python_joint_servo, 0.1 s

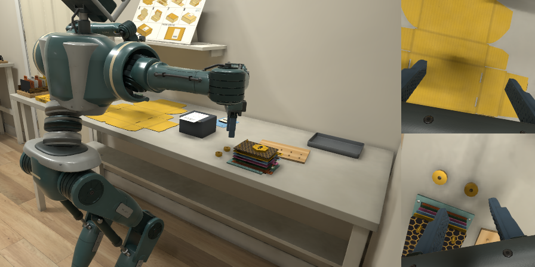R joints 50 94 -51 123 92 -87 -98, 321 -406 883, -1 0 -100, 78 62 0, 57. L joints 109 45 -87 128 -92 92 -96, 400 139 1005, 38 1 -93, 3 -100 0, 110. Torso joints 317. Base. Camera -566 -916 1251, 76 55 -35, 60 -80 5
right.servo_j([0.866, 1.645, -0.897, 2.153, 1.598, -1.523, -1.716])
right.gripper.move(0.057)
left.servo_j([1.896, 0.778, -1.518, 2.228, -1.603, 1.612, -1.667])
left.gripper.move(0.110)
torso.move(0.317)
base.move(0.000, 0.000, 0.000)

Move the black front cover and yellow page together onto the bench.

right.servo_j([0.939, 1.729, -0.970, 2.084, 1.651, -1.512, -1.615])
right.gripper.move(0.097)
left.servo_j([1.896, 0.778, -1.517, 2.228, -1.602, 1.612, -1.667])
